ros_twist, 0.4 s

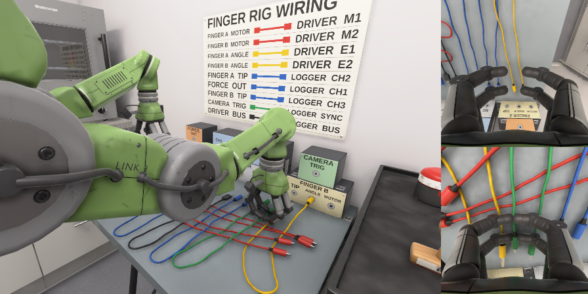R 554 -174 -1, 1 1 -100, 10 100 1, 0, tips 18 -8 131, 18 5 131, -18 11 129, -18 -11 130. L 473 216 132, 0 0 -100, 0 100 0, 20, tips 18 18 131, 18 -18 131, -18 -18 131, -18 18 131. Base. Camera 86 -402 370, 73 61 -32, 65 -76 1

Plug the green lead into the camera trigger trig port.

right_twist: {linear: {x: 0.000, y: 0.000, z: 0.000}, angular: {x: 0.00, y: 0.00, z: 0.00}}
right_gripper: {position: 0.000}
right_thumb: {thumb_x: 0.000, thumb_y: 0.000, thumb_z: 0.000}
right_index: {index_x: 0.000, index_y: -0.003, index_z: -0.003}
right_middle: {middle_x: 0.000, middle_y: -0.002, middle_z: -0.003}
right_ring: {ring_x: 0.000, ring_y: 0.003, ring_z: -0.002}
left_twist: {linear: {x: 0.000, y: 0.000, z: 0.000}, angular: {x: 0.00, y: 0.00, z: 0.00}}
left_gripper: {position: 0.021}
left_thumb: {thumb_x: 0.000, thumb_y: 0.000, thumb_z: 0.000}
left_index: {index_x: 0.000, index_y: 0.000, index_z: 0.000}
left_middle: {middle_x: 0.000, middle_y: 0.000, middle_z: 0.000}
left_ring: {ring_x: 0.000, ring_y: 0.000, ring_z: 0.000}
cmd_vel: {linear: {x: 0.000, y: 0.000}, angular: {z: 0.000}}
